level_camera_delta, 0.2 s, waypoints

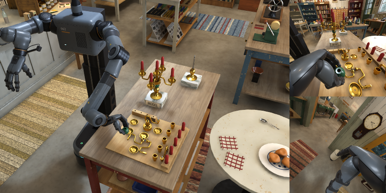R -621 780 1072, 0 100 0, -31 0 -95, 96, tips 17 -13 122, 29 106 123, 6 107 125, -18 107 121. L -113 1069 1021, 52 85 -13, -23 -1 -97, 31, tips 17 -20 123, 25 -68 124, 6 -68 125, -13 -40 59. Base. Camera 1205, 0 63 78, 100 0 0

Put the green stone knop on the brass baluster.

R500500500500500500500 L542453498501502500485t501487497i500505499m500508498r500499499 B500500500
